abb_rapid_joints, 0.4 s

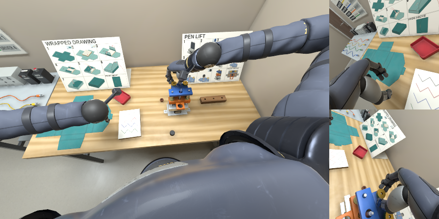R joints 118 65 -132 130 -124 41 -127, 461 -207 212, 3 2 -100, 89 45 4, 21, tips 15 25 124, 24 62 125, 7 61 126, -10 40 66, -21 40 59. L joints 82 37 -107 127 43 -100 130, 441 160 131, 0 0 -100, -80 -60 0, 30, tips 15 -24 124, 24 -70 125, 6 -69 125, -10 -40 67, -21 -39 60. Torso joints 748. Base. Head -21 61. Camera 112 -24 641, 46 -18 -87, -36 -93 0
T_ROB_R: MoveAbsJ [118.3,65.4,-132.1,130.5,-123.9,40.9,-126.6], vmax, fine, tool0;
T_ROB_R: g_MoveTo 21.4;
T_ROB_R: Set_thumb [14.7,25.2,124.3];
T_ROB_R: Set_index [24.2,62.0,125.5];
T_ROB_R: Set_middle [6.5,61.1,125.6];
T_ROB_R: Set_ring [-9.6,40.2,65.8];
T_ROB_R: Set_little [-20.9,39.5,59.1];
T_ROB_L: MoveAbsJ [82.0,37.5,-106.9,126.6,43.1,-100.5,129.9], vmax, fine, tool0;
T_ROB_L: g_MoveTo 30.4;
T_ROB_L: Set_thumb [14.7,-24.0,124.3];
T_ROB_L: Set_index [23.5,-69.6,125.3];
T_ROB_L: Set_middle [6.1,-69.3,125.4];
T_ROB_L: Set_ring [-9.7,-40.1,66.6];
T_ROB_L: Set_little [-21.5,-39.2,59.8];
Set_torso [747.6];
Set_base [0.0,0.0,0.0];
Set_head [-21.3,60.6];

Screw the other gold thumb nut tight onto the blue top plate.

T_ROB_R: MoveAbsJ [117.8,65.2,-131.6,130.8,-124.9,42.3,-124.0], vmax, fine, tool0;
T_ROB_R: g_MoveTo 3.1;
T_ROB_R: Set_thumb [16.6,42.1,120.3];
T_ROB_R: Set_index [22.2,53.1,122.8];
T_ROB_R: Set_middle [5.5,55.1,122.7];
T_ROB_R: Set_ring [-9.5,40.2,61.3];
T_ROB_R: Set_little [-20.9,39.5,56.2];
T_ROB_L: g_MoveTo 30.5;
T_ROB_L: Set_thumb [15.4,-23.5,124.3];
T_ROB_L: Set_index [23.6,-69.6,125.3];
T_ROB_L: Set_middle [5.4,-69.4,125.2];
T_ROB_L: Set_ring [-10.0,-40.2,66.9];
T_ROB_L: Set_little [-21.3,-39.2,59.9];
Set_head [-21.2,60.6];
